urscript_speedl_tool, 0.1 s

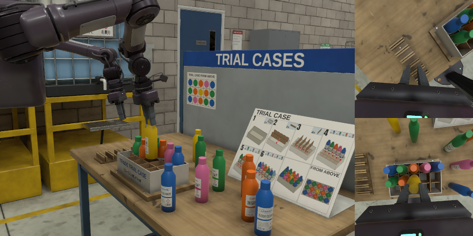R -98 235 1148, 17 98 12, 57 0 -82, 25. L -251 273 1423, 20 98 -3, -14 0 -99, 18. Base. Camera 1290, 0 19 98, 100 -1 0

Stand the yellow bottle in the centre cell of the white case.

speedl(in_tool([-0.010, 0.000, 0.041, 0.00, 0.00, 0.00]), a=5) # right
rq_move(208) # right
speedl(in_tool([0.000, 0.000, 0.000, 0.00, 0.00, 0.00]), a=5) # left
rq_move(213) # left
set_base([0.000, 0.000, 0.00])
